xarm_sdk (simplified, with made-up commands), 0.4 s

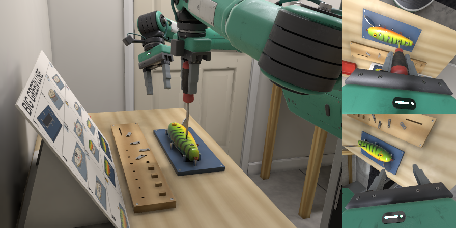R 513 -240 111, 0 49 -87, 50 -75 -43, 70. L 491 -15 175, 0 0 -100, -13 99 0, 29. Base. Camera 747 725 387, -26 -90 -34, -96 27 3
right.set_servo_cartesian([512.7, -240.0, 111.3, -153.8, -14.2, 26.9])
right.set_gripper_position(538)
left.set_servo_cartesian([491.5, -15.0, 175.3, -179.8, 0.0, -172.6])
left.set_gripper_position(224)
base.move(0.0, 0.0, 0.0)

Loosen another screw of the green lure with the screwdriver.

right.set_servo_cartesian([513.0, -240.2, 111.3, -153.7, -14.2, 26.8])
left.set_servo_cartesian([490.7, -15.1, 174.2, -179.9, 0.0, -117.6])
left.set_gripper_position(144)
